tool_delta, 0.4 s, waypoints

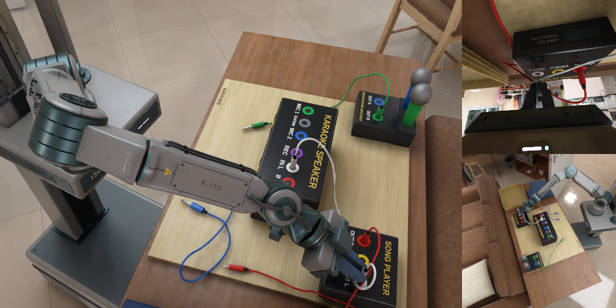R 239 740 322, 72 64 -27, 35 1 94, 11. Base. Camera 845, 0 77 63, 100 0 0

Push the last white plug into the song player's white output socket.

R503499507500500500489 B500500500
